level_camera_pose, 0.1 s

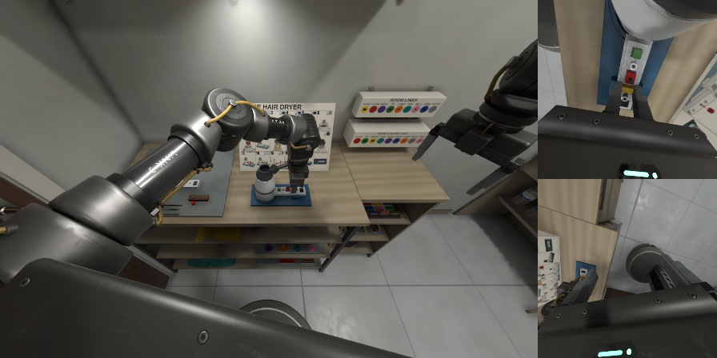R 396 299 281, 0 100 0, 52 0 -86, 110. L 99 588 456, 0 100 0, -1 0 100, 19. Base. Camera 641, 0 76 65, 100 0 0
R599575320500600500552500414110 L525647364500600500499500600019 B500500500

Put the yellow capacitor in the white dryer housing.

L525647364500600500499500600029
